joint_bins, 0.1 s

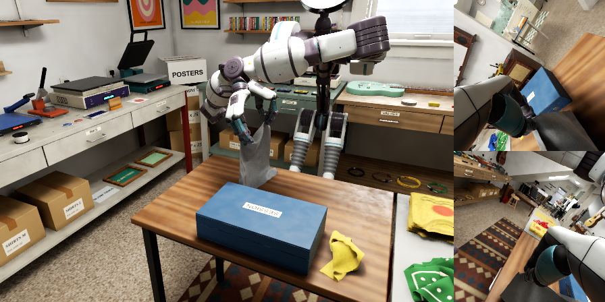R joints 51 39 -17 129 90 -92 -29, 495 -117 1035, 0 15 -99, 2 99 15, 0, tips 19 49 154, 26 63 155, 6 62 154. L joints 125 5 -107 92 64 -96 84, 721 -113 1033, -5 42 -91, -100 -9 1, 0, tips 21 -48 154, 30 -63 155, 6 -62 155. Torso joints 476. Base. Camera 1655 294 1456, -80 -42 -42, -45 89 -2

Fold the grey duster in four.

125 130 130 127 129 129 124 0 128 128 128 128 128 128 128 128 128 127 126 128 126 127 130 129 0 128 128 128 128 128 128 128 128 128 128 128 128 128
